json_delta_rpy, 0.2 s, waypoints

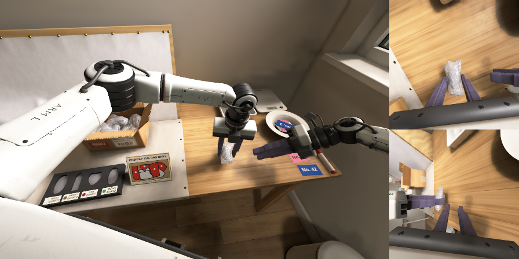R 499 -137 59, -9 76 -64, 8 -64 -77, 26. L 480 -20 47, 0 0 -100, 13 -99 1, 44. Base. Head 15 48. Camera 146 20 530, 65 17 -74, 26 -97 0

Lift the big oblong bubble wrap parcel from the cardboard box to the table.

{"right": {"position": {"x": -0.1, "y": 0.0, "z": 0.0}}, "left": {"position": {"x": 0.4, "y": 0.7, "z": -10.3}, "grip": 0.32}}
